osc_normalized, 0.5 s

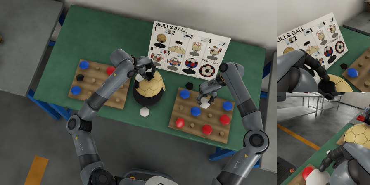R 561 -209 991, -41 -5 -91, -13 99 0, 20, tips 16 22 123, 26 72 125, 6 45 65, -13 43 58. L 638 90 1059, -33 -34 -88, -85 51 12, 11, tips 17 -27 123, 25 -65 125, 6 -44 65, -14 -43 58. Base. Camera 103 66 2334, 32 5 -95, 14 -99 0

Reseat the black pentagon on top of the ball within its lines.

[0.000, 0.000, 0.000, 0.000, 0.000, 0.000, 0.90, 0.000, 0.000, 0.000, 0.000, 0.000, 0.000, 0.000, 0.000, 0.000, 0.000, 0.000, 0.000, 0.004, 0.001, 0.039, 0.000, 0.000, 0.000, 1.00, 0.000, 0.006, 0.006, 0.000, 0.000, 0.000, 0.000, 0.000, 0.007, 0.000, 0.000, 0.000, 0.000, 0.000, 0.000]
